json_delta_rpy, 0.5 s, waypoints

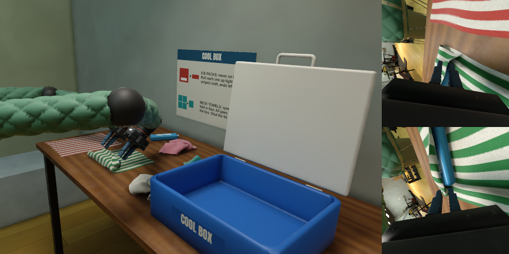R 646 -344 52, -73 11 -67, 66 -11 -74, 16. L 674 -166 53, -74 12 -67, 66 -10 -75, 16. Camera -76 -1317 525, 74 61 -27, 64 -77 3

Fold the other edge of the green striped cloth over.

{"right": {"position": {"x": 31.1, "y": -4.7, "z": 2.0}, "rotation": {"roll": -0.3, "pitch": -1.6, "yaw": 0.0}, "grip": 0.20}, "left": {"position": {"x": 31.3, "y": -4.2, "z": 2.0}, "rotation": {"roll": -0.2, "pitch": -1.9, "yaw": 0.1}, "grip": 0.20}}
